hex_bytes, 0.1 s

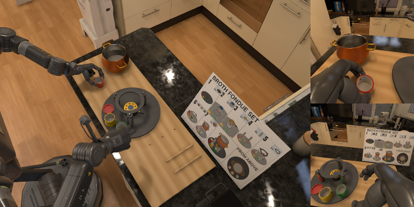R -138 858 414, -19 85 49, 93 0 36, 61, tips 15 9 124, 24 84 126, 6 84 125, -10 41 66, -21 39 60. L -292 1024 797, 51 82 -26, -45 0 -89, 42, tips 15 -18 124, 23 -76 125, 6 -75 125, -10 -40 64, -21 -39 58. Base. Camera 1074, 0 84 54, 100 0 0

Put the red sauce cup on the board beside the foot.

8008008008008008005DD800800800800800800800800800800800800800800800800800800800800800BA18007F07F87FD8167FC8028137FD800800800800800800800800800
